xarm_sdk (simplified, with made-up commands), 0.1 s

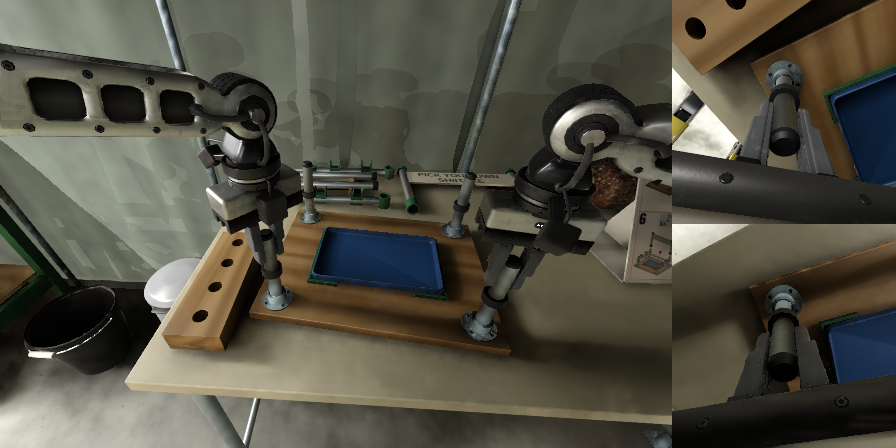R 329 -307 136, 0 0 -100, 45 89 0, 21. L 459 6 138, 0 0 -100, 49 -87 0, 21. Base. Camera 125 -20 426, 78 -18 -60, -23 -97 0
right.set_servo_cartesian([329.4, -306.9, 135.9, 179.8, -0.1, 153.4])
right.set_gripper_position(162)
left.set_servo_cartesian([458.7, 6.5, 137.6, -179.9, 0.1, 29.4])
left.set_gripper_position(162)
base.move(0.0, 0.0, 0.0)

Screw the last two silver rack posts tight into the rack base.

right.set_servo_cartesian([328.9, -305.4, 135.9, 180.0, -0.6, 126.4])
right.set_gripper_position(0)
left.set_servo_cartesian([459.7, 6.3, 138.1, -179.9, 0.1, 4.9])
left.set_gripper_position(0)
base.move(0.2, -0.1, 0.0)
